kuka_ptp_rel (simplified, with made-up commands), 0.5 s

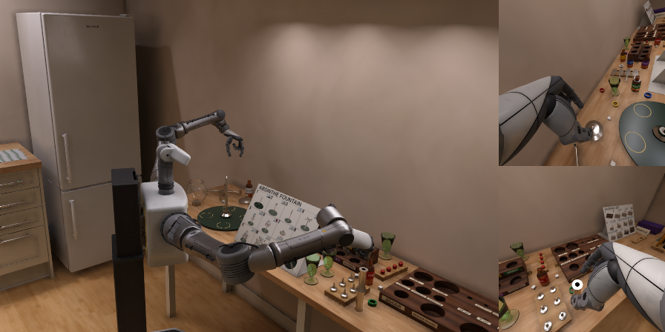R joints 51 96 -37 77 -74 57 -146, 650 -525 1044, 24 47 -85, 89 -45 0, 32, tips 13 17 134, 17 84 135, 7 47 80, -11 43 72. L joints -28 118 38 71 141 -75 -17, 523 601 1097, -8 -28 -96, -97 26 0, 29, tips 14 -20 134, 16 -82 136, 7 -47 80, -10 -43 71. Torso joints 551. Base. Camera -147 -1698 1782, 30 91 -30, 95 -30 3

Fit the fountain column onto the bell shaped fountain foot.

R: PTP_REL {A1 -7.05, A2 0.94, A3 -2.28, A4 2.96, A5 -3.92, A6 -11.45, A7 11.07}
R: GRIP(32.3)
